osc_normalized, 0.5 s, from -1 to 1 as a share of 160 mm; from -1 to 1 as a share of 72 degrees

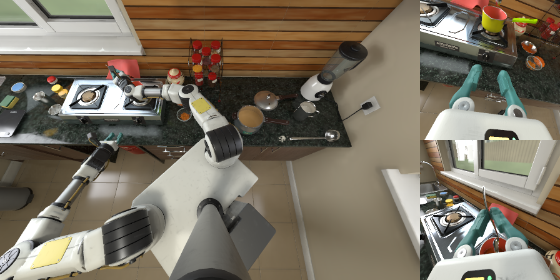R 775 -102 346, 100 -3 -2, -2 -95 32, 1. L 533 111 234, 63 -63 -45, -70 -71 0, 29. Camera -15 -38 913, 26 -25 -93, -70 -71 0

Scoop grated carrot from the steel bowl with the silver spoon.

[-0.244, 0.226, -0.088, -0.460, -0.059, 0.134, 1.00, 0.000, 0.000, 0.000, 0.000, 0.000, 0.000, 0.19]
